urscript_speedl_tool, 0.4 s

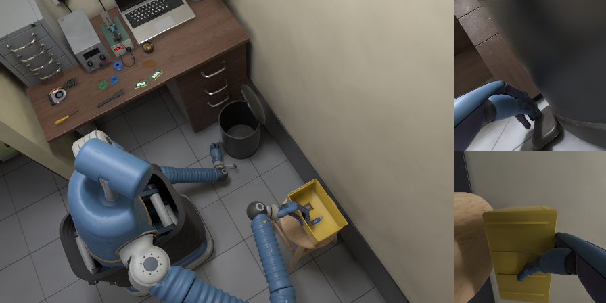R 235 1561 270, 64 63 -44, 73 -30 62, 0, tips 13 31 145, 16 45 142, 6 47 141, -11 49 138. L -199 2132 856, -6 74 67, 33 65 -68, 0, tips 15 -51 141, 24 -47 142, 5 -52 143, -11 -42 137. Camera 2155, -6 93 36, 100 6 0

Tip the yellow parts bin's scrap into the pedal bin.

speedl(in_tool([0.022, 0.021, -0.054, -0.05, 0.15, -0.10]), a=5) # right
rq_move(255) # right
set_thumb([0.000, 0.000, 0.000]) # right
set_index([0.000, 0.000, 0.000]) # right
set_middle([0.000, 0.000, 0.000]) # right
set_ring([0.000, 0.000, 0.000]) # right
speedl(in_tool([0.000, 0.000, 0.000, 0.00, 0.00, 0.00]), a=5) # left
rq_move(255) # left
set_thumb([0.000, 0.000, 0.000]) # left
set_index([0.000, 0.000, 0.000]) # left
set_middle([0.000, 0.000, 0.000]) # left
set_ring([0.000, 0.000, 0.000]) # left
